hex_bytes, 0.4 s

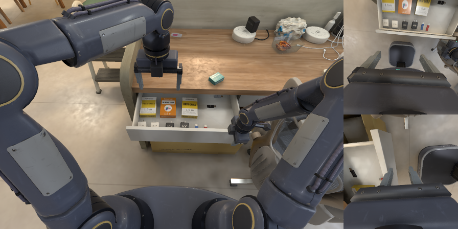R 282 720 361, 0 100 8, -3 8 -100, 43. L -40 414 400, 0 100 0, 100 0 -3, 110. Camera 829, 0 82 57, 100 0 0

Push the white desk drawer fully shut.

8057FD80D8008008007557FF7FF800800800800000
